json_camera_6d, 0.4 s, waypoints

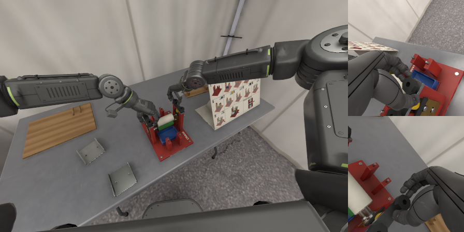R 5 -74 582, 1 65 76, -69 -54 47, 31, tips 12 17 104, 20 61 105, 5 61 105, -8 34 55, -17 33 50. L -104 25 501, -2 64 77, -100 3 -6, 31, tips 13 -17 104, 20 -61 105, 5 -61 105, -9 -34 55, -18 -33 50. Base. Camera 1330, 0 -64 -77
{"right": {"position": [0.005, -0.074, 0.582], "rotation": [-0.720, 0.531, -0.446, -0.694, -0.545, 0.471], "gripper": 0.031, "thumb": [0.012, 0.017, 0.104], "index": [0.020, 0.061, 0.105], "middle": [0.005, 0.061, 0.105], "ring": [-0.008, 0.034, 0.055], "little": [-0.017, 0.033, 0.050]}, "left": {"position": [-0.104, 0.025, 0.501], "rotation": [0.065, 0.766, -0.640, -0.998, 0.035, -0.059], "gripper": 0.031, "thumb": [0.013, -0.017, 0.104], "index": [0.020, -0.061, 0.105], "middle": [0.005, -0.061, 0.105], "ring": [-0.009, -0.034, 0.055], "little": [-0.018, -0.033, 0.050]}, "base": [0.000, 0.000, 0.000]}

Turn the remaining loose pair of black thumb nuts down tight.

{"right": {"position": [0.006, -0.075, 0.583], "rotation": [-0.244, 0.740, -0.627, -0.970, -0.188, 0.156], "gripper": 0.031, "thumb": [0.012, 0.018, 0.104], "index": [0.020, 0.061, 0.105], "middle": [0.005, 0.061, 0.105], "ring": [-0.008, 0.034, 0.055], "little": [-0.017, 0.033, 0.050]}, "left": {"position": [-0.102, 0.026, 0.499], "rotation": [0.782, 0.478, -0.400, -0.623, 0.595, -0.508], "gripper": 0.031, "thumb": [0.013, -0.017, 0.105], "index": [0.020, -0.061, 0.105], "middle": [0.005, -0.061, 0.105], "ring": [-0.009, -0.034, 0.055], "little": [-0.018, -0.033, 0.049]}, "base": [0.000, 0.000, 0.000]}
